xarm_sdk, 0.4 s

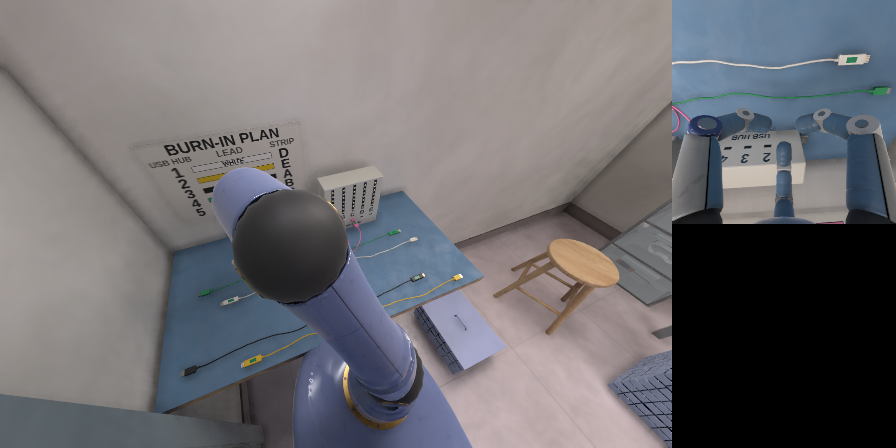R 449 191 876, 8 4 -100, 53 84 8, 29, tips 0 -23 133, 20 11 132, -19 11 132. Base. Camera 14 122 1419, 64 -25 -73, -37 -93 0
arm.set_servo_cartesian([449.1, 190.8, 875.9, 175.5, 2.7, 147.7])
arm.set_gripper_position(176)
arm.move_thumb(0.0, -23.0, 132.7)
arm.move_index(19.7, 11.2, 132.4)
arm.move_middle(-19.4, 11.3, 132.4)
base.move(0.0, 0.0, 0.0)

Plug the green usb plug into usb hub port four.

arm.set_servo_cartesian([450.4, 285.4, 867.5, 177.2, 1.0, 164.8])
arm.set_gripper_position(179)
arm.move_thumb(0.0, -23.2, 132.9)
arm.move_index(20.0, 11.6, 132.3)
arm.move_middle(-20.0, 11.0, 132.1)
